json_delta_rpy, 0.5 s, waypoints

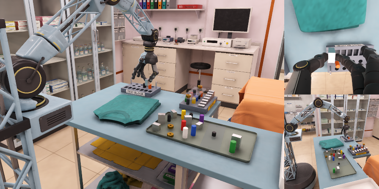R 860 -73 136, 1 5 -100, 6 100 5, 16, tips 0 -21 175, 30 94 176, 0 19 178, -30 95 176. Base. Camera -392 -756 537, 81 47 -34, 50 -86 0

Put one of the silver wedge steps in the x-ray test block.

{"arm": {"position": {"x": 35.5, "y": 98.8, "z": -33.9}, "rotation": {"roll": 0.0, "pitch": -0.2, "yaw": 4.6}, "grip": 0.01, "thumb": {"thumb_x": 0.0, "thumb_y": 13.5, "thumb_z": -5.6}, "index": {"index_x": 0.0, "index_y": 0.7, "index_z": -0.1}, "middle": {"middle_x": 0.0, "middle_y": -21.3, "middle_z": -8.8}, "ring": {"ring_x": 0.0, "ring_y": 0.5, "ring_z": -0.2}}}
